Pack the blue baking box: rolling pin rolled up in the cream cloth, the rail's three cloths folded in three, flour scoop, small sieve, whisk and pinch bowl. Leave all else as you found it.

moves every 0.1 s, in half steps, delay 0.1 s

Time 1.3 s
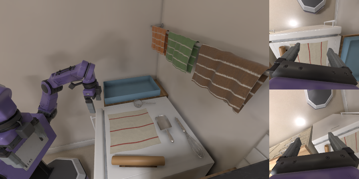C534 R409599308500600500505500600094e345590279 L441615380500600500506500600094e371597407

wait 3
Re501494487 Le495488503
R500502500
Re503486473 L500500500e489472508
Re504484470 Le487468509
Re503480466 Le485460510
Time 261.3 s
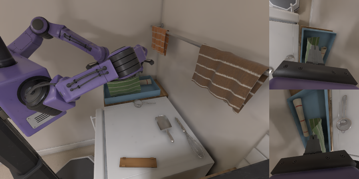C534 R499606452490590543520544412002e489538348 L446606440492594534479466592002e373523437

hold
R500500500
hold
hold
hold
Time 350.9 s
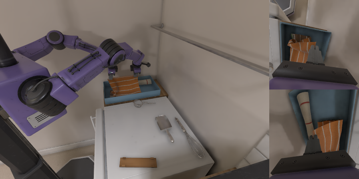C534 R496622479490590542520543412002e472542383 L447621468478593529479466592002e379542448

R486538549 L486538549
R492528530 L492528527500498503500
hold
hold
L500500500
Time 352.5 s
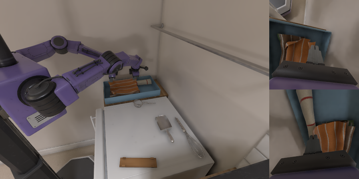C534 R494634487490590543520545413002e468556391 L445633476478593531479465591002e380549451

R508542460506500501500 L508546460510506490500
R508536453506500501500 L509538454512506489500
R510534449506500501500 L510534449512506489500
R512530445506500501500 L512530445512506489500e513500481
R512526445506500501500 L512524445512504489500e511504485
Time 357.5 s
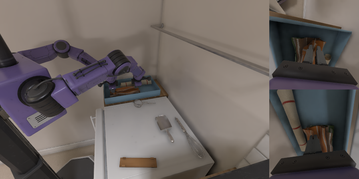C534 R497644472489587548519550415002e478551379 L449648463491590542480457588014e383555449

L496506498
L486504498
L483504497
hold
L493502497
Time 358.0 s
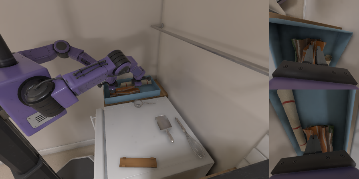C534 R497644472489587548519550415002e478551379 L448649463491590542480457588014e383555449

hold
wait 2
L499500496
L501500492
L502500486
L502500486
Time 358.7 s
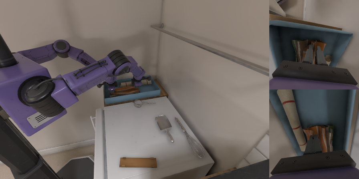C534 R497645472489587548519550415002e478551379 L448649462491590542480457588014e383554449

hold
hold
hold
hold
L500498497500500500496
L502496496500500500493
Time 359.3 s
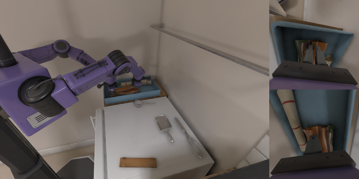C534 R497645472489587548519550415002e478551379 L448649460491590542480457588014e383554448

L501494494
L501494494500500500495
L501494494
hold
L500496497
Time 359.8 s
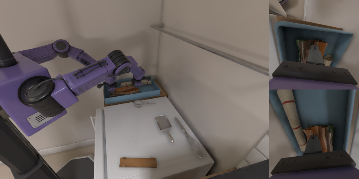C534 R497644472489587548519550415002e478551379 L448648459491590542480457588002e383554448

hold
L500498500
hold
hold
R496478515 L495466521
R493458532497500500500 L491432539497500500500e472462530
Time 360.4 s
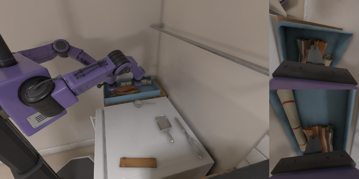C534 R497644472489587548519550415002e478551379 L449648459491590542480457588002e384554447

R491438539494500499500 L489406547494498499500e461448535
R490430534 L489400540e460448531
R494424519494500499500 L493404522492500499500
R500422503 L499406506492500499500
R505420489496500498500 L503412490492500499500
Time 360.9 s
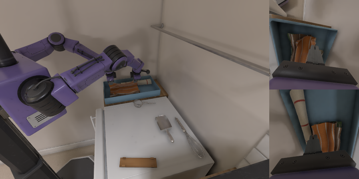C534 R496632478490588546519547414002e474547382 L447630466491592539480460589002e377545453

R504418482496500498500 L506416484492500499500
R503416480494500499500 L503418480492500499500e483462497
R502412479 L502416479e483466497
R504408478 L504410478494500499500
R504404475 L506406474
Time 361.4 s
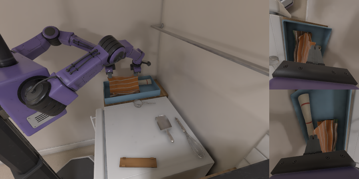C534 R497616474490590544519545413002e473537378 L448613463492594534479465591002e373536453

R506400474 L506400474
R505398479 L505398479
R500394497 L500394497e486464483
R496394518 L496394518e481468491
R491396539 L491398539e480474499
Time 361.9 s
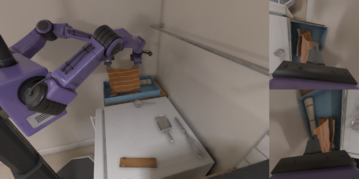C534 R498596471490590543519545413002e472527372 L449593459493594533479466592002e371527449

R487402551 L487402551e480478502
R485410552 L488410552
R487420548 L487420548
R490430544 L490430541
R492442537 L489440537
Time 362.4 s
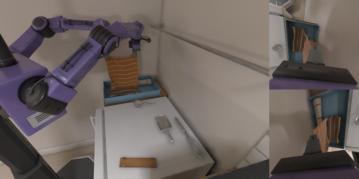C534 R495577480490590543520544412002e466528379 L446575469493594533479466592002e367523449

R492460527 L492460527
hold
hold
hold
hold
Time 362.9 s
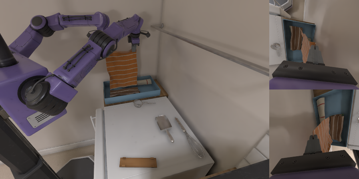C534 R494571484490590543520544412002e463533386 L445569473492594533479466592002e366522448

hold
hold
L500500500
hold
hold
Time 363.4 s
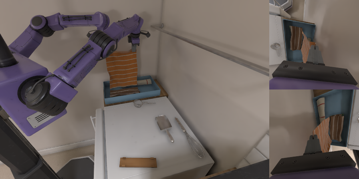C534 R494571484490590543520544412002e463533386 L445569473492594533479466592002e366522448

hold
hold
hold
hold
hold
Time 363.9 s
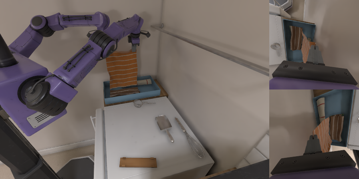C534 R494571484490590543520544412002e463533386 L446569473492594533479466592002e366522448

hold
hold
hold
hold
hold
